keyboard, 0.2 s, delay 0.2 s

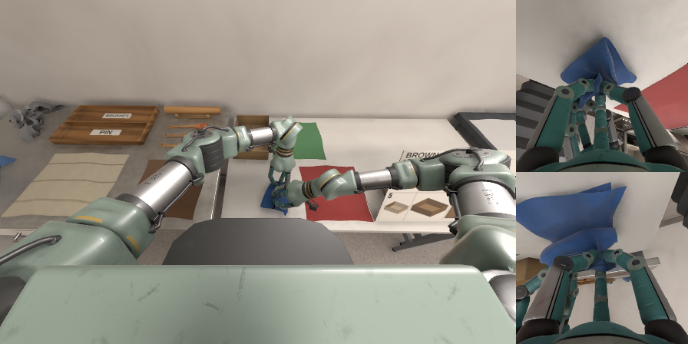R 70 627 284, -62 77 17, -68 -42 -60, 4, tips 0 -13 148, 10 4 147, -6 1 148. L 90 627 350, -3 96 -29, 53 26 81, 4, tips 0 3 146, 10 -10 147, -10 -9 147. Base. Head 0 57. Camera 1494, 0 84 54, 100 0 0

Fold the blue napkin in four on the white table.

R> d5 f8 s2 j1 L> d5 f8 s2 x4
